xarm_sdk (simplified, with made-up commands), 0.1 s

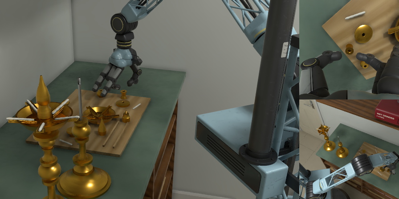R 786 205 64, 0 0 -100, -27 96 0, 39, tips 0 -32 157, 30 124 157, 0 30 160, -30 124 158. Base. Camera -689 796 756, 81 -39 -43, -42 -91 3
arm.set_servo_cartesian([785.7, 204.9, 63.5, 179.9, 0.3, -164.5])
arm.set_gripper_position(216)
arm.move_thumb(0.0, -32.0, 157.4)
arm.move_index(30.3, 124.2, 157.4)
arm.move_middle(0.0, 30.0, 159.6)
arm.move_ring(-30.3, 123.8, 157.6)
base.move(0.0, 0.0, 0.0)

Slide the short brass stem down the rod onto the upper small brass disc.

arm.set_servo_cartesian([785.4, 206.0, 41.3, 179.9, 0.3, -164.5])
arm.set_gripper_position(194)
arm.move_thumb(0.0, -30.0, 156.5)
arm.move_index(30.3, 123.2, 157.4)
arm.move_middle(0.0, 27.0, 158.6)
arm.move_ring(-30.3, 123.8, 158.6)
base.move(0.1, 0.0, 0.0)
